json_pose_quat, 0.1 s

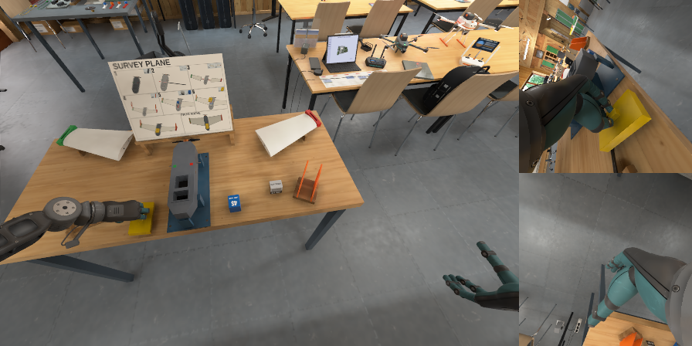R 396 -499 189, 86 0 -50, -50 0 -86, 96, tips 15 -12 123, 21 106 124, 4 106 125, -13 107 122. L 452 476 50, 36 11 -93, -30 95 0, 7, tips 14 -30 124, 24 -54 126, 5 -51 125, -10 -43 56. Base. Head 8 55. Camera 231 10 720, 57 8 -82, 14 -99 0
{"right": {"position": [0.396, -0.499, 0.189], "rotation": [0.353, -0.615, 0.611, -0.351], "gripper": 0.096, "thumb": [0.015, -0.012, 0.123], "index": [0.021, 0.106, 0.124], "middle": [0.004, 0.106, 0.125], "ring": [-0.013, 0.107, 0.122]}, "left": {"position": [0.452, 0.476, 0.050], "rotation": [0.190, -0.148, 0.970, 0.027], "gripper": 0.007, "thumb": [0.014, -0.030, 0.124], "index": [0.024, -0.054, 0.126], "middle": [0.005, -0.051, 0.125], "ring": [-0.010, -0.043, 0.056]}, "base": [0.000, 0.000, 0.000], "head": [0.138, 0.959]}

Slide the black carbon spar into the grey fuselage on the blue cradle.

{"left": {"position": [0.452, 0.476, 0.049], "rotation": [0.189, -0.148, 0.971, 0.027], "gripper": 0.000, "thumb": [0.015, -0.055, 0.116], "index": [0.021, -0.042, 0.120], "middle": [0.005, -0.041, 0.119]}, "base": [0.000, 0.000, 0.001]}
